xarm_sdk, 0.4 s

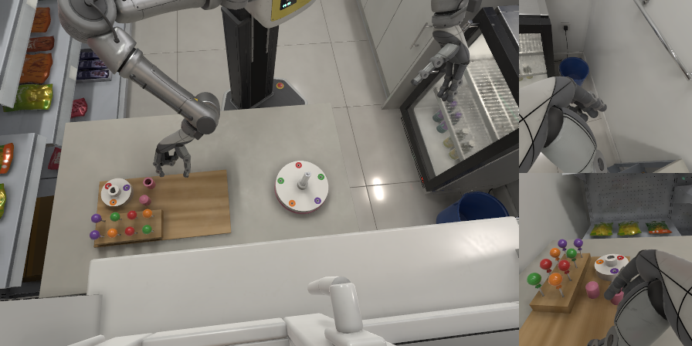R 322 -658 102, 49 -42 -76, -66 -75 -1, 37, tips 13 14 134, 16 87 135, 7 47 80, -11 44 71. L 652 -11 340, 30 -69 -66, -60 -67 44, 104, tips 9 10 133, 25 -112 135, 6 -113 135, -11 -113 131. Base. Camera 727 -667 950, -27 24 -93, 63 78 2
right.set_servo_cartesian([322.3, -657.7, 101.9, -179.5, -40.1, -41.5])
right.set_gripper_position(304)
right.move_thumb(12.6, 14.0, 133.7)
right.move_index(16.0, 87.4, 135.2)
right.move_middle(6.7, 47.3, 80.3)
right.move_ring(-10.7, 43.6, 70.9)
left.set_servo_cartesian([651.9, -11.3, 340.3, 146.2, -38.0, -19.3])
left.set_gripper_position(850)
left.move_thumb(8.8, 9.9, 133.1)
left.move_index(24.9, -112.5, 134.8)
left.move_middle(6.5, -112.6, 135.3)
left.move_ring(-11.4, -113.2, 131.3)
base.move(0.0, 0.0, 0.0)

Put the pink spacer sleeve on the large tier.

right.set_servo_cartesian([269.0, -725.9, 76.2, -180.1, -40.9, -33.1])
right.set_gripper_position(307)
right.move_thumb(12.2, 13.9, 133.7)
right.move_index(16.1, 88.0, 135.2)
right.move_middle(6.7, 47.3, 80.4)
right.move_ring(-10.8, 43.7, 70.2)
left.set_servo_cartesian([652.1, -11.4, 340.3, 146.2, -37.9, -19.2])
base.move(0.1, 0.0, 0.0)
